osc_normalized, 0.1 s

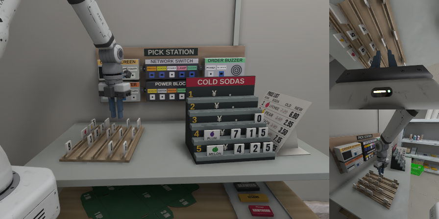R 541 -105 119, 3 -1 -100, -22 -97 1, 19. Camera -226 -404 337, 96 15 -24, 15 -99 -1

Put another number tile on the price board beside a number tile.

[0.070, 0.121, -0.040, -0.001, 0.005, 0.074, 0.65]
